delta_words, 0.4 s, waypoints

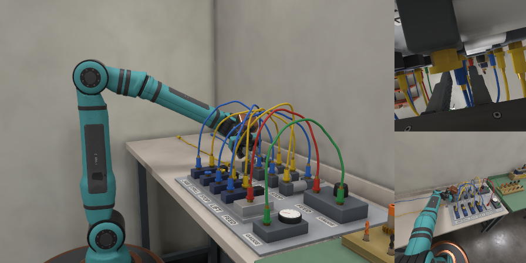R 202 372 1255, 36 37 -86, 92 0 39, 26. Camera 453, 0 21 98, 100 2 0

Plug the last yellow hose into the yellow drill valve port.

R left 30 up 30 away 60 tipnear 3 ccw 9 tipleft 20
